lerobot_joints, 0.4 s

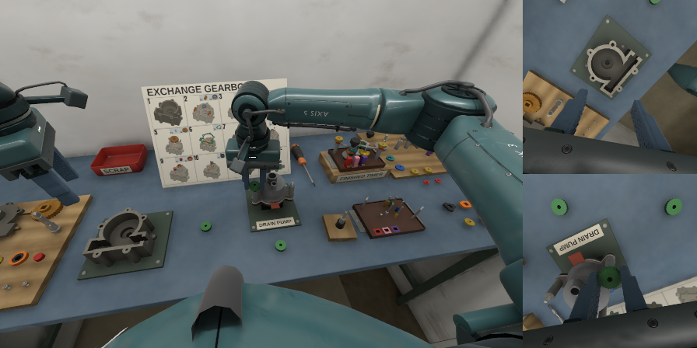R joints 90 22 -91 95 -90 89 -96, 449 -46 982, 0 0 -100, 19 98 0, 27. L joints 106 65 -91 114 -78 99 -15, 399 288 1087, 1 -1 -100, -91 -42 -1, 58. Torso joints 423. Base. Head -9 45. Camera 110 -12 1354, 70 -11 -70, -15 -99 0
{"right_j1.pos": 89.6, "right_j2.pos": 22.2, "right_j3.pos": -91.0, "right_j4.pos": 95.4, "right_j5.pos": -90.2, "right_j6.pos": 89.0, "right_j7.pos": -96.0, "right_grip.pos": 24, "left_j1.pos": 106.2, "left_j2.pos": 65.1, "left_j3.pos": -90.8, "left_j4.pos": 114.0, "left_j5.pos": -78.2, "left_j6.pos": 99.4, "left_j7.pos": -15.2, "left_grip.pos": 52, "t1.pos": 422.9, "forward.pos": 0.0, "left.pos": 0.0, "turn_left.pos": 0.0, "pan.pos": -8.5, "tilt.pos": 44.7}

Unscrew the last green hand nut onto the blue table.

{"right_j1.pos": 89.9, "right_j2.pos": 22.3, "right_j3.pos": -91.0, "right_j4.pos": 95.3, "right_j5.pos": -89.7, "right_j6.pos": 88.9, "right_j7.pos": -150.9, "right_grip.pos": 0, "left_j1.pos": 106.2, "left_j2.pos": 65.1, "left_j3.pos": -90.7, "left_j4.pos": 114.0, "left_j5.pos": -78.2, "left_j6.pos": 99.4, "left_j7.pos": -15.2, "left_grip.pos": 52, "t1.pos": 422.6, "forward.pos": -0.1, "left.pos": 0.0, "turn_left.pos": 0.0, "pan.pos": -8.5, "tilt.pos": 44.7}
